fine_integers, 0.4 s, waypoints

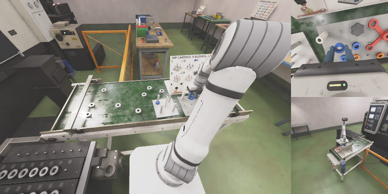R 437 -241 71, -1 0 -100, -5 -100 0, 30. Base. Head -6 48. Camera 2 142 597, 67 -7 -74, -10 -100 0
43748,-24074,7139,31374,-859,-102,3024,0,0,0,-993,8389

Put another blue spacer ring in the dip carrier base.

39942,-11667,14038,31233,-3592,-70,14,-3,0,0,-990,8389
